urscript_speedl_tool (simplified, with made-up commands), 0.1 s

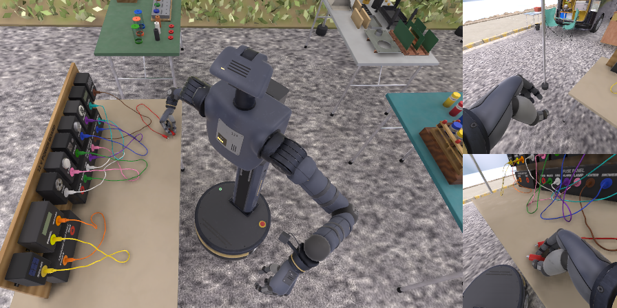R -269 1260 1007, 41 71 -58, -82 1 -57, 2, tips 16 34 125, 16 59 126, 7 44 66, -10 40 59, -21 40 53. L 147 943 166, -49 85 19, 36 0 93, 14, tips 15 -26 125, 15 -67 125, 7 -43 74, -10 -40 66, -21 -39 60. Base. Camera 2057, 5 82 56, 100 -6 0

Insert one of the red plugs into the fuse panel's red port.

right: speedl(in_tool([0.152, 0.085, 0.023, 0.00, 0.00, 0.00]), a=5)
right: rq_move(255)
right: set_thumb([0.000, 0.000, 0.000])
right: set_index([0.000, 0.000, 0.000])
right: set_middle([0.000, 0.000, 0.000])
right: set_ring([0.000, 0.000, 0.000])
right: set_little([0.000, 0.000, 0.000])
left: speedl(in_tool([0.000, 0.000, 0.000, 0.00, 0.00, 0.00]), a=5)
left: rq_move(219)
left: set_thumb([0.000, 0.000, 0.000])
left: set_index([0.000, 0.000, 0.000])
left: set_middle([0.000, 0.000, 0.000])
left: set_ring([0.000, 0.000, 0.000])
left: set_little([0.000, 0.000, 0.000])
set_base([0.000, 0.000, 0.00])
